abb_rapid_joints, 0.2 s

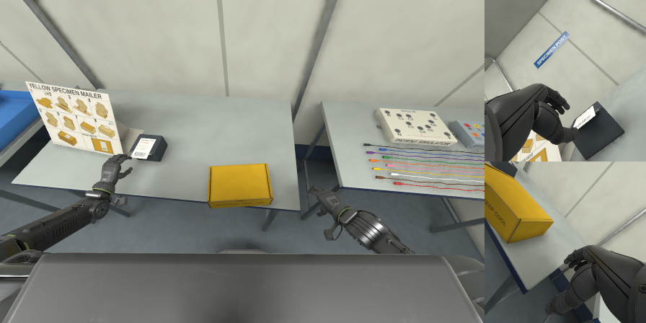R joints -44 52 -2 130 8 -30 34, 324 -267 872, 20 6 -98, 94 27 21, 72, tips 12 -3 104, 18 82 105, 3 82 105, -11 82 103, -23 83 88. L joints -2 67 -42 76 67 45 3, 479 471 891, 78 -8 -61, -61 6 -79, 34, tips 12 -16 104, 18 -62 105, 3 -62 105, -10 -63 102, -23 -65 92. Torso joints 820. Base. Head 0 57. Camera 120 2 1476, 54 0 -84, 0 -100 0
T_ROB_R: MoveAbsJ [-43.7,52.0,-2.1,130.0,8.1,-29.8,34.4], vmax, fine, tool0;
T_ROB_R: g_MoveTo 72.4;
T_ROB_R: Set_thumb [12.4,-3.0,104.5];
T_ROB_R: Set_index [18.2,81.9,105.0];
T_ROB_R: Set_middle [3.4,82.0,105.4];
T_ROB_R: Set_ring [-10.6,82.2,102.6];
T_ROB_R: Set_little [-23.4,82.9,88.5];
T_ROB_L: MoveAbsJ [-1.9,67.0,-42.5,75.9,66.8,45.4,3.0], vmax, fine, tool0;
T_ROB_L: g_MoveTo 33.6;
T_ROB_L: Set_thumb [12.3,-16.1,104.3];
T_ROB_L: Set_index [17.7,-62.3,105.4];
T_ROB_L: Set_middle [3.1,-62.5,105.3];
T_ROB_L: Set_ring [-10.3,-62.9,102.3];
T_ROB_L: Set_little [-23.0,-65.0,91.6];
Set_torso [819.8];
Set_base [0.0,0.0,0.0];
Set_head [0.3,57.5];

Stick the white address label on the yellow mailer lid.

T_ROB_R: Set_thumb [12.4,-2.9,104.4];
T_ROB_R: Set_middle [3.0,81.7,105.4];
T_ROB_R: Set_ring [-10.5,82.4,102.5];
T_ROB_R: Set_little [-23.3,83.0,88.7];
T_ROB_L: MoveAbsJ [6.9,57.2,-46.1,61.5,57.2,49.4,9.9], vmax, fine, tool0;
T_ROB_L: g_MoveTo 33.9;
T_ROB_L: Set_thumb [12.3,-15.8,104.7];
T_ROB_L: Set_index [17.6,-62.4,105.4];
T_ROB_L: Set_middle [3.1,-62.6,104.8];
T_ROB_L: Set_ring [-10.3,-62.7,102.3];
T_ROB_L: Set_little [-23.1,-64.8,91.6];
Set_base [0.1,0.0,0.0];
